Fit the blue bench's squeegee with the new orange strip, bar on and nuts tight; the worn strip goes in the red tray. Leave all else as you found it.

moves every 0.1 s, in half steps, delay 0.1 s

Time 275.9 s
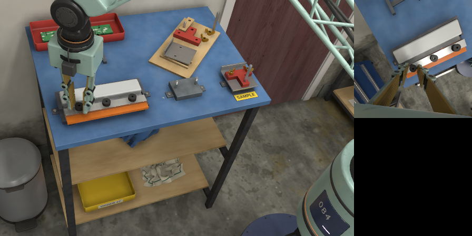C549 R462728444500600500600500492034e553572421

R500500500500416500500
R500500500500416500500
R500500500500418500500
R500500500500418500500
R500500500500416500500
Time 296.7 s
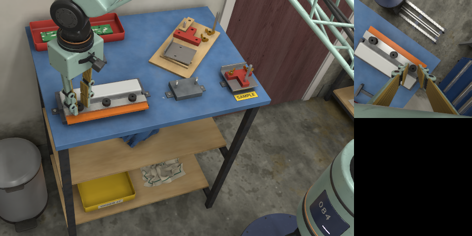C549 R462729444500600500444500417034e553572421

R500500500500480500500
hold
hold
hold
hold
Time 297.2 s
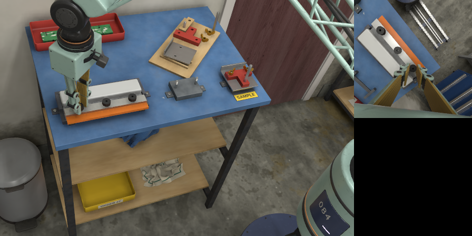C549 R462729444500600500455500411024e553572421

R500500500500508500500
R500500500500518500500
R500500500500538500500
R500500500500558500500
R500500500500572500500
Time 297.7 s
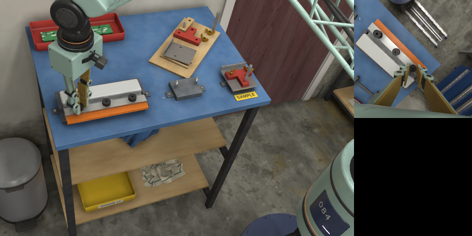C549 R462729444500600500438500421024e553572421

R500500500500580500500
R500500500500582500500
R500500500500584500500
R500500500500584500500
R500500500500584500500
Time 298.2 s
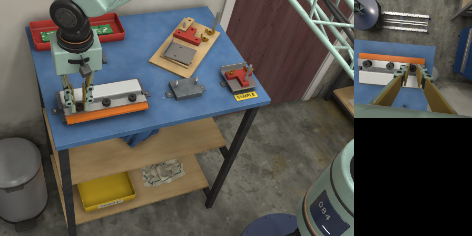C549 R462729444500600500401500484024e553572421

R500500500500582500500
R500500500500582500500
R500500500500584500500
R500500500500584500500
R500500500500584500500
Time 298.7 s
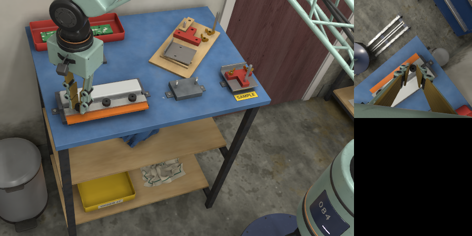C549 R462729444501600500418500557024e553572421

R500500500500584500500
R500500500500584500500
R500500500500584500500
R500500500500584500500
R500500500500582500500
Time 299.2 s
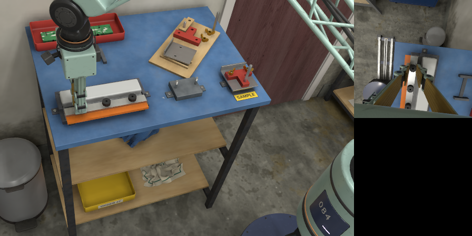C549 R462729444500600500480501598024e553572422

R500500500500582500500
R500500500500584500500
R500500500500584500500
R500500500500584500500
R500500500500584500500
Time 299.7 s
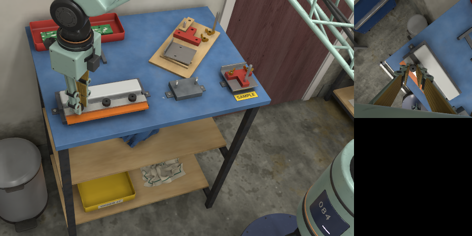C549 R462729444500600499554501584024e553572422

R500500500500584500500
R500500500500582500500
R500500500500582500500
R500500500500584500500
R500500500500584500500
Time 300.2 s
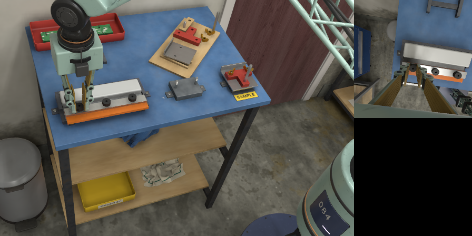C549 R462729444500600499597501523024e553572422

R500500500500584500500
R500500500500584500500
R500500500500584500500
R500500500499582498500
R500500500499584498500
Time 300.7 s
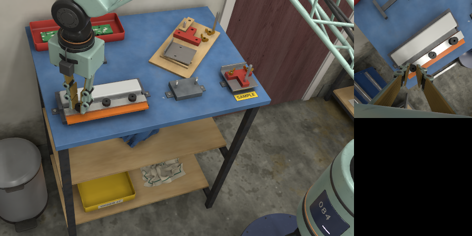C549 R462729444499600500586501449024e553572421

R500500500500584500500
R500500500500584500500
R500500500498580501500
R500500500498574501500
R500500500498564501510
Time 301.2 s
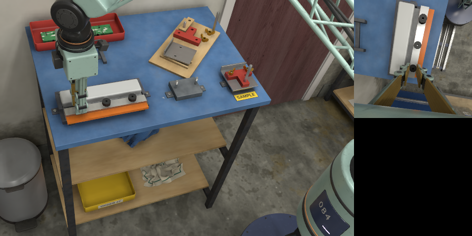C549 R462729444500600501528501404024e553572421

R500500500498544501500
R500500500498522501500
R500500500500500500500
R500500500500482500500
R500500500500458500500
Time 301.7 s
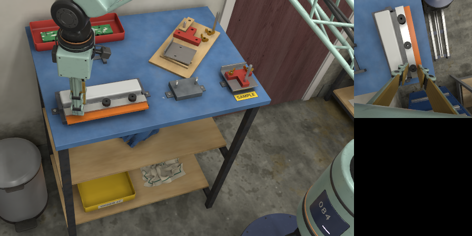C549 R462729444500600500504500400034e553572421

R500500500500438500500
R500500500500426500500
R500500500500420500500
R500500500500418500500
R500500500500418500500
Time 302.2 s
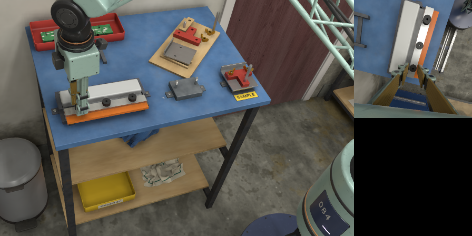C549 R462729444499600500560500420034e553572421

R500500500500416500500
R500500500499418498500
R500500500499424498500
R500500500500432500480
R500500500500450500500
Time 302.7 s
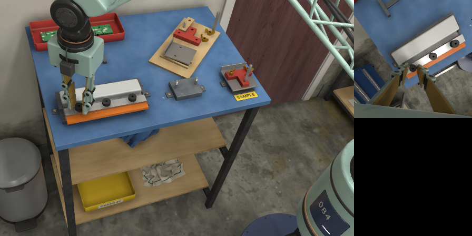C549 R462729444500600500598500481034e553572421

R500500500500470500500
R498502501500488500500
R500500500
R500500500500500500500
hold
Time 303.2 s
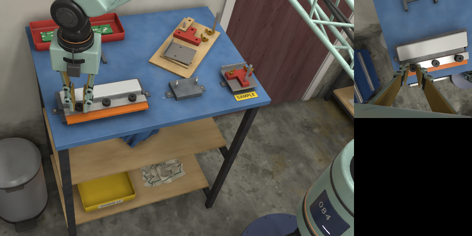C549 R462729444500600500600500501025e553572422

hold
hold
R500500500500508500500
R500500500500518500500
R500500500500538500500
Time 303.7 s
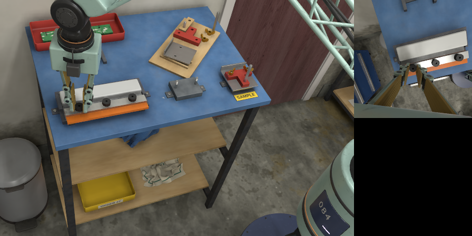C549 R462729444500600500600500495024e553572422

R500500500500556500500
R500500500500564500500
R500500500500562500500
R500500500500560500500
R500500500500562500500
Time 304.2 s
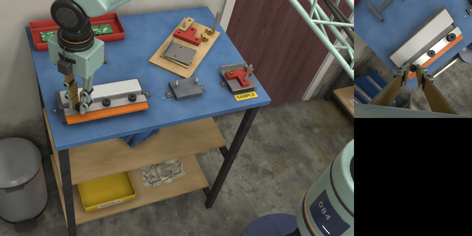C549 R462729444500600500584500446024e553572421

R500500500500564500500
R500500500500564500500
R500500500500550500500
R500500500500532500500
R500500500500516500500
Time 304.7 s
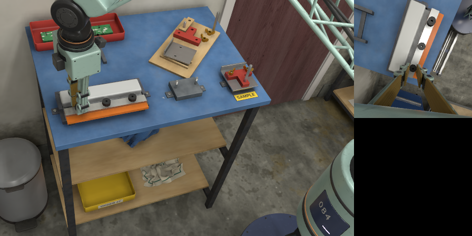C549 R462729444500600500553500415024e553572421

hold
R500500500500506500500
hold
R500500500500506500510
hold
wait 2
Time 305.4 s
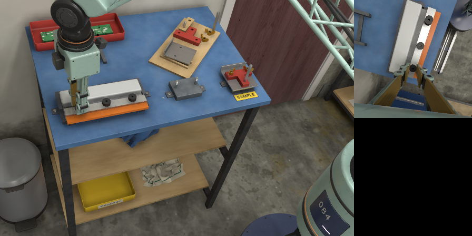C549 R462729444500600500550500414030e553572421

hold
hold
R500490500
R500476500
R502452499
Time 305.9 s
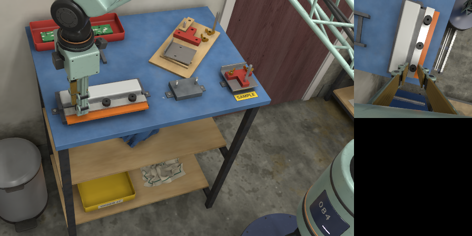C549 R462728444500600500549500413035e554571421

R505434498501496502515
R520422496504476509500
R534422492507454516529
R542430490512438521500
R540442491514434522518
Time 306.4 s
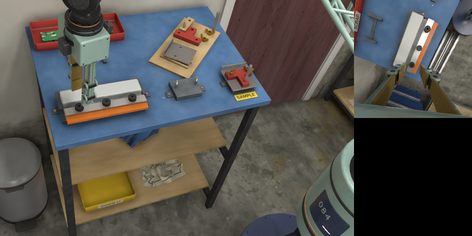C549 R467710442490599503567508426064e569553417

R538448492516434521500
R538448492517438519517
R534454493517448514500
R528462494516462511500
R518474496509476505500
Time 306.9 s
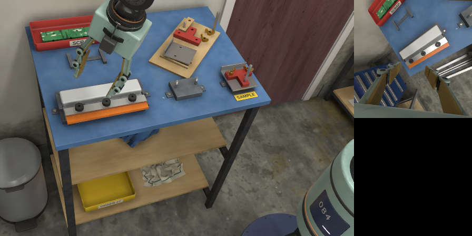C549 R476697440469595507591532474090e589537413

R512484497504488500500
R504494498502496499500
hold
hold
hold
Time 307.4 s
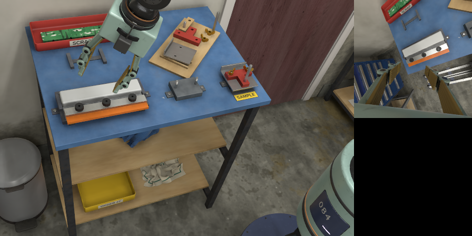C549 R478694440467594508592534483090e591535412

hold
hold
hold
hold
hold
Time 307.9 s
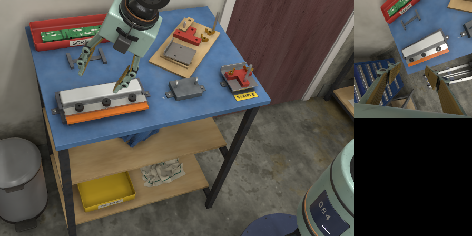C549 R478694440467594508592534483090e591535412

hold
hold
hold
hold
hold
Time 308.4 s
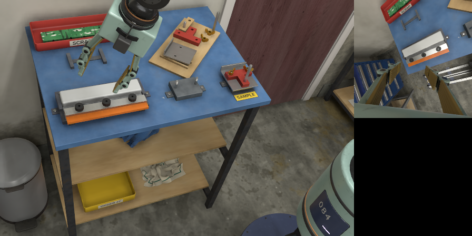C549 R478694440467594508592534483090e591535412

done
